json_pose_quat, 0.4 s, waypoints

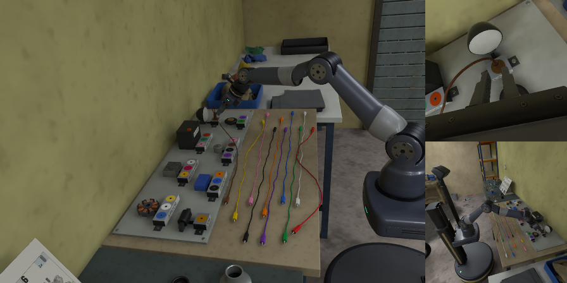R 758 -313 73, 64 -11 -76, -21 -98 -3, 21. Base. Camera 372 1089 684, 26 -85 -46, -96 -24 -11
{"arm": {"position": [0.758, -0.313, 0.073], "rotation": [0.024, 0.933, -0.102, 0.345], "gripper": 0.021}, "base": [0.000, 0.000, 0.000]}

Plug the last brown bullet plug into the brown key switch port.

{"arm": {"position": [0.720, -0.261, 0.124], "rotation": [-0.026, 0.945, -0.188, 0.267]}, "base": [0.000, 0.000, 0.001]}
